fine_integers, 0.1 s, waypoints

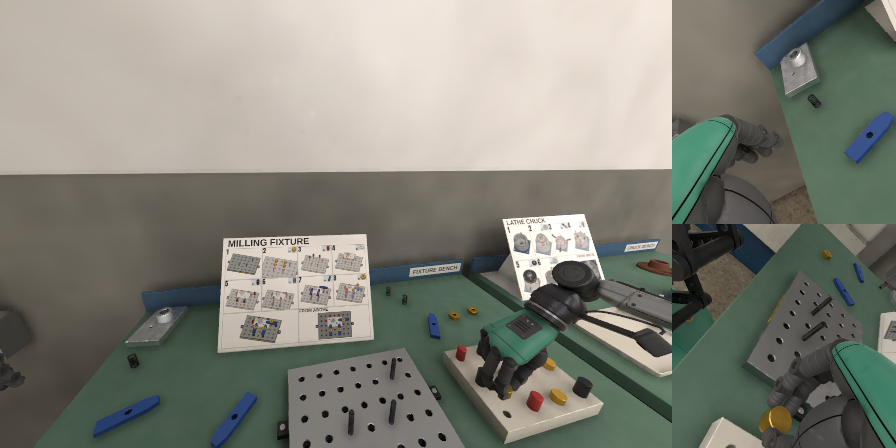R 385 -362 110, 0 1 -100, -9 100 1, 16, tips 16 32 124, 24 62 125, 7 64 125, -10 40 58, -21 40 53. L 384 424 178, 1 -1 -100, -98 -17 -1, 96, tips 15 12 123, 21 -106 124, 4 -106 125, -13 -107 122, -28 -104 102. Base. Head -8 13. Camera 136 -13 512, 94 -13 -31, -13 -99 1
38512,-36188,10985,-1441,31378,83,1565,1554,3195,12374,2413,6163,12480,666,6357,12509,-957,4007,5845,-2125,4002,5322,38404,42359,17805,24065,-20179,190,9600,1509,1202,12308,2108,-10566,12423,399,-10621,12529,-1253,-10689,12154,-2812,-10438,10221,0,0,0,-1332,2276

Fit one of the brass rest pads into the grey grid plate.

39472,-28609,11986,-1448,31499,-7,174,1749,5085,11746,2178,5363,12237,610,5300,12095,-966,4018,5777,-2125,4095,5188,38479,42290,17828,23975,-20272,150,9600,1509,1202,12308,2108,-10566,12423,399,-10621,12529,-1253,-10689,12154,-2813,-10438,10221,0,-3,0,-1331,2276
